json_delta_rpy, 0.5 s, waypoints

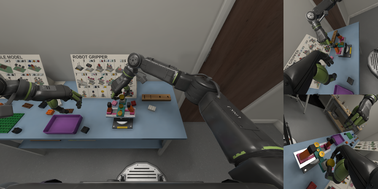R 463 116 961, 3 2 -100, -48 88 1, 13, tips 17 27 107, 18 66 109, 6 45 63, -11 43 56, -22 42 51. L 341 301 1039, 1 0 -100, -63 77 0, 31, tips 15 -24 124, 23 -70 125, 6 -70 125, -10 -41 66, -21 -39 60. Base. Head 0 49. Camera 101 3 1403, 66 0 -75, 0 -100 0

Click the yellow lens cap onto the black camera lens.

{"right": {"position": {"x": 0.2, "y": 1.0, "z": -2.4}, "rotation": {"roll": 0.1, "pitch": 0.1, "yaw": 0.1}, "grip": 0.00, "thumb": {"thumb_x": 1.7, "thumb_y": 24.8, "thumb_z": -12.4}, "index": {"index_x": 4.2, "index_y": -25.0, "index_z": -16.5}, "middle": {"middle_x": 0.0, "middle_y": 0.1, "middle_z": 0.3}, "ring": {"ring_x": 0.5, "ring_y": -1.3, "ring_z": 0.4}, "little": {"little_x": 0.9, "little_y": -0.1, "little_z": 0.4}}, "left": {"position": {"x": -0.2, "y": 0.4, "z": 0.1}, "rotation": {"roll": 0.1, "pitch": -0.1, "yaw": 0.0}, "thumb": {"thumb_x": -0.1, "thumb_y": 0.0, "thumb_z": 0.0}, "index": {"index_x": 0.0, "index_y": 0.2, "index_z": 0.0}, "middle": {"middle_x": 0.0, "middle_y": 0.1, "middle_z": 0.0}, "ring": {"ring_x": -0.1, "ring_y": -0.1, "ring_z": -1.3}, "little": {"little_x": 0.2, "little_y": 0.0, "little_z": -0.8}}, "base": {"forward": -0.2, "left": -0.3, "turn_left": 0.0}, "head": {"pan": -0.1, "tilt": -0.1}}
